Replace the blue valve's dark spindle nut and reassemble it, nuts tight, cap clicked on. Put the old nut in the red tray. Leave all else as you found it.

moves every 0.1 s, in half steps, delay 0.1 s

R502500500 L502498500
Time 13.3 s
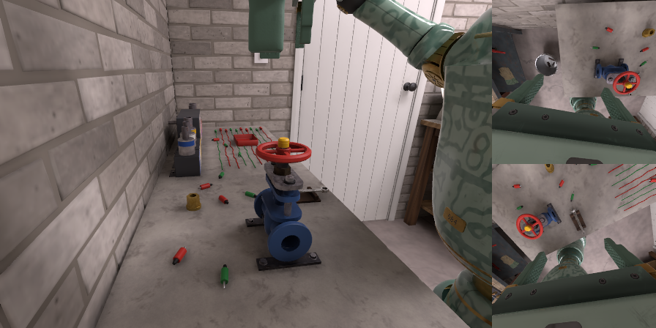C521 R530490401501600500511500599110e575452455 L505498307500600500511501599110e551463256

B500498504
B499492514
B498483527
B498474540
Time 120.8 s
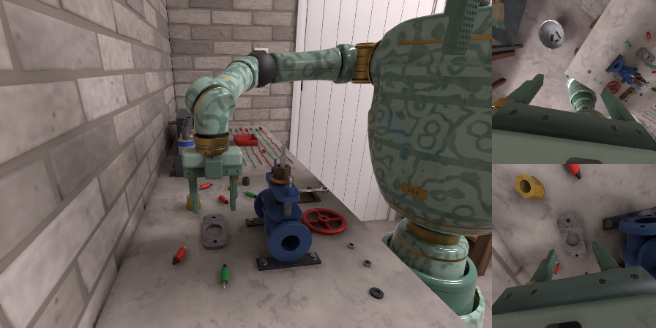C521 R484568368500600499599500516066e509499435 L550498292500600500452500588110e617463277

R518396497
R525398494
R535404493
R547412491
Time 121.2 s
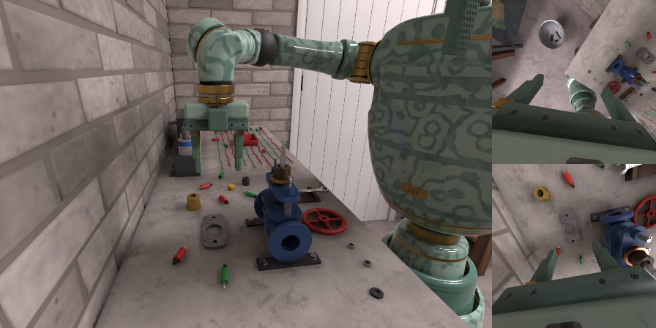C521 R487546367500600500599500516066e510485436 L550498292500600500452500588110e617463277

R563430486
R576456482e505484491
R582480481e502496490
R580494482
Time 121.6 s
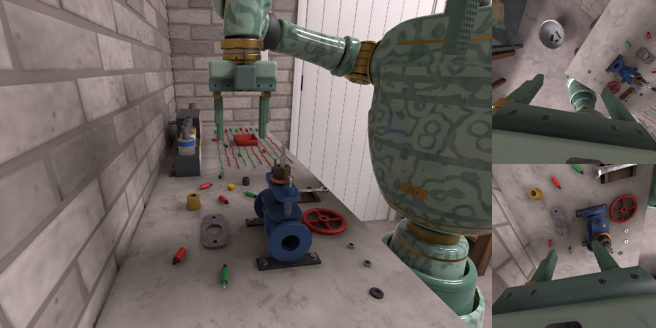C521 R503530364499600500599500516066e511477435 L550497292500600500452500588110e617463277

R569510486
R551532488
R531552493
R516564498
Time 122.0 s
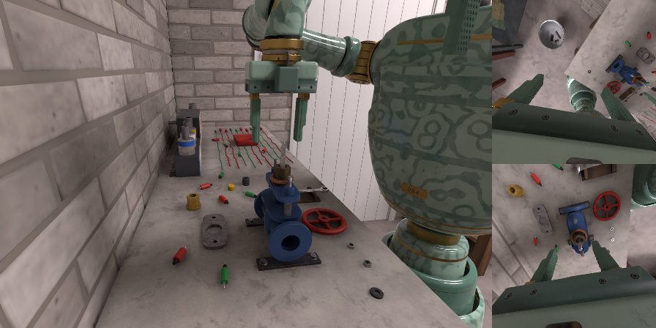C521 R515533361499600500599501516066e511479433 L550498292500600500452500588110e617463277

R506558499
R502540500
R502522502
hold
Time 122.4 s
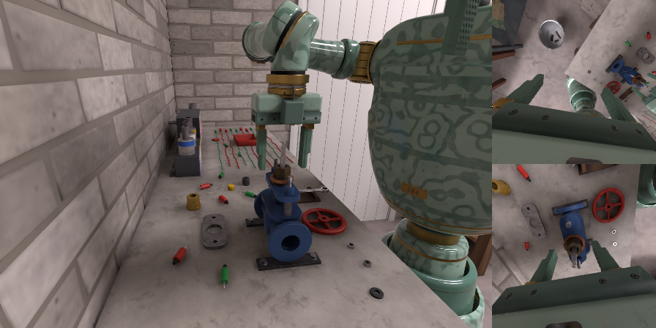C521 R517545360500600500599500516066e510486432 L550498292500600500452501588110e617463277

hold
R500498500
hold
hold
R500506500500500500490
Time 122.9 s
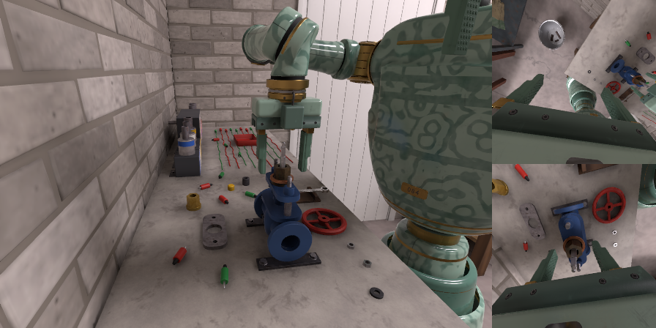C521 R517546360500600500599500516066e510487432 L550498292500600500452500588110e617463277

R500514500
R500518500
R500514502
R502508502
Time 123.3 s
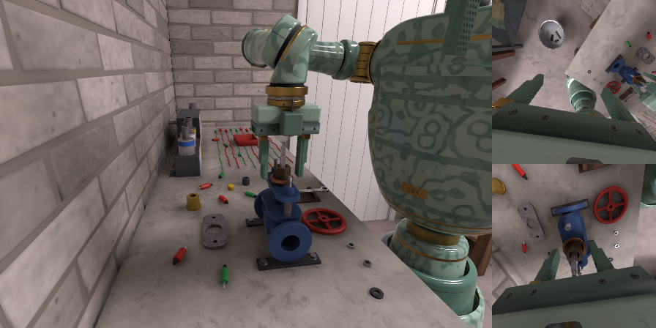C521 R517549360500600500599500516056e510488432 L550498292500600500452500588110e617463277

hold
hold
R500498500
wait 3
R502498500500500500475
hold
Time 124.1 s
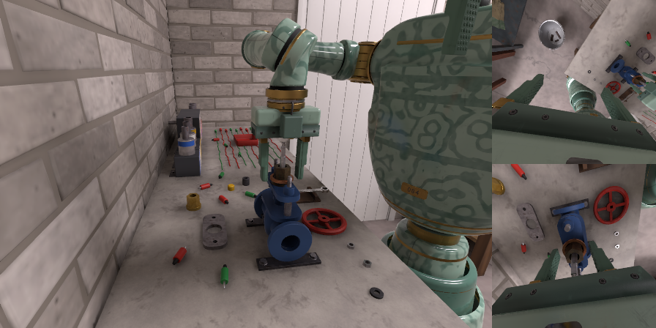C521 R517550360500600500599500516056e510489432 L550498292500600500452501588110e617463277

hold
hold
R500494502
R500484502
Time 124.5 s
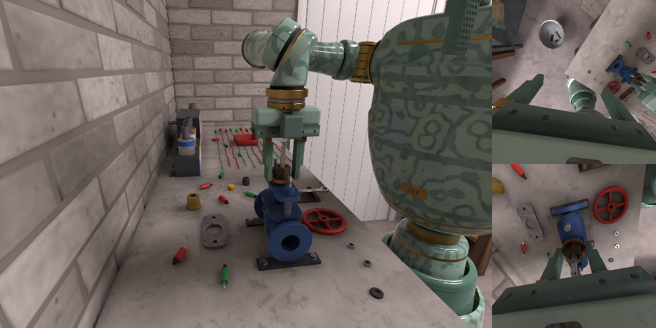C521 R517549360500600500599500516042e510489432 L550498292500600500452500588110e617463277

R500464500
R502440500
R502426502
R502422502
